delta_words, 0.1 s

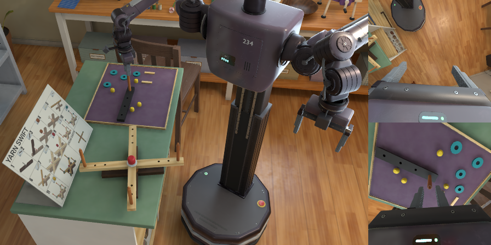R -264 1113 1412, 0 100 0, -40 0 92, 28. L 380 755 670, 0 100 0, 83 0 -56, 110. Base. Camera 2084, 1 72 69, 100 -1 0

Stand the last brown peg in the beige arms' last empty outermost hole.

R down 22 tipaway 0 L right 0 B500500500
